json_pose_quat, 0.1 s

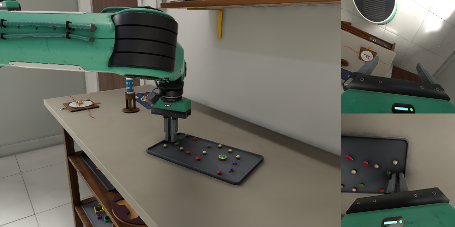R 549 -397 823, -1 0 -100, -32 95 1, 9. L 426 391 1112, 0 0 -100, 0 100 0, 110. Base. Camera -57 -948 1174, 70 64 -32, 67 -74 0
{"right": {"position": [0.549, -0.397, 0.823], "rotation": [0.002, 0.160, -0.987, -0.003], "gripper": 0.009}, "left": {"position": [0.426, 0.391, 1.112], "rotation": [0.001, 0.001, -1.000, 0.001], "gripper": 0.110}, "base": [0.000, 0.000, 0.000]}

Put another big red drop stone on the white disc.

{"right": {"position": [0.557, -0.400, 0.821]}}
